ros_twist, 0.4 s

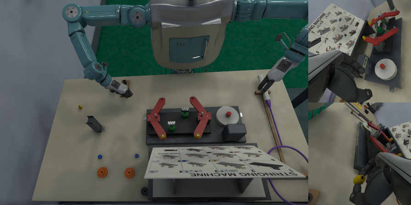R 358 -353 110, 0 0 -100, 39 92 0, 7, tips 17 31 106, 18 62 108, 6 44 67. L 427 300 264, 0 0 -100, -73 69 0, 40, tips 15 -19 124, 24 -74 125, 6 -74 125. Base. Camera 868 -117 972, -47 -8 -88, 0 100 -9

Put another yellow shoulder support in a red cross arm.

right_twist: {linear: {x: 0.034, y: 0.213, z: 0.071}, angular: {x: 0.01, y: 0.00, z: -0.08}}
right_gripper: {position: 0.000}
right_thumb: {thumb_x: 0.001, thumb_y: 0.004, thumb_z: -0.002}
right_index: {index_x: 0.000, index_y: 0.000, index_z: 0.000}
right_middle: {middle_x: 0.000, middle_y: 0.000, middle_z: 0.000}
left_twist: {linear: {x: 0.000, y: 0.000, z: 0.000}, angular: {x: 0.00, y: 0.00, z: 0.00}}
left_gripper: {position: 0.040}
left_thumb: {thumb_x: 0.000, thumb_y: 0.000, thumb_z: 0.000}
left_index: {index_x: 0.000, index_y: 0.000, index_z: 0.000}
left_middle: {middle_x: 0.000, middle_y: 0.000, middle_z: 0.000}
cmd_vel: {linear: {x: 0.000, y: 0.000}, angular: {z: 0.000}}
